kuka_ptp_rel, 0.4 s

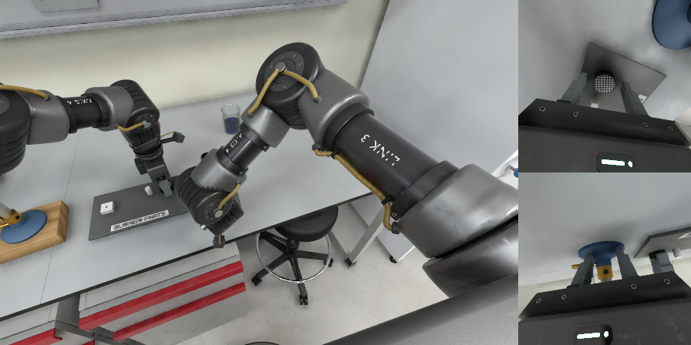R joints 98 -10 -128 105 -67 -45 -156, 548 -5 25, 71 6 -70, -9 100 0, 40. L joints 99 3 -128 61 -60 25 -104, 641 129 33, 1 0 -100, -97 -24 -1, 62. Torso joints 778. Camera 126 -21 575, 65 -18 -73, -27 -96 0

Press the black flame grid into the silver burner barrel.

R: GRIP(40.4)
L: PTP_REL {A1 -0.66, A2 -0.23, A3 -0.30, A4 -0.74, A5 0.38, A6 -0.05, A7 -0.23}
